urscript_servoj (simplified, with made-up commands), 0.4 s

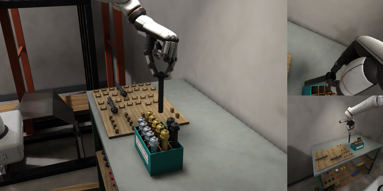R joints 10 14 89 -48 58 21, 681 -197 262, -11 -18 -98, 82 -57 2, 8, tips 22 45 176, 23 85 178, 9 64 89, -14 60 80, -31 60 73. Torso joints 531. Base. Camera 284 -982 553, 35 85 -40, 92 -39 -3
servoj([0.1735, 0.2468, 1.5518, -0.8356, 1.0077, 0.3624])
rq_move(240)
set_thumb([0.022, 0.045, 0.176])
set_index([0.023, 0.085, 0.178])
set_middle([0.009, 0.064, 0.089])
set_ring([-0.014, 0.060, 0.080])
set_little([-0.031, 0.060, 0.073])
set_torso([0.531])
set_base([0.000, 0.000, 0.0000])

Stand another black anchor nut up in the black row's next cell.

servoj([0.2473, 0.2336, 1.5245, -0.7787, 1.0087, 0.2518])
rq_move(255)
set_thumb([0.024, 0.059, 0.172])
set_index([0.024, 0.072, 0.174])
set_little([-0.030, 0.059, 0.073])
